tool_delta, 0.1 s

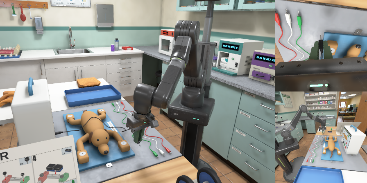R 12 498 732, -9 99 13, -80 0 -60, 11. Base. Camera 583, 1 35 94, 100 -2 0

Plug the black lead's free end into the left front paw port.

R490504497498484492489 B500500500
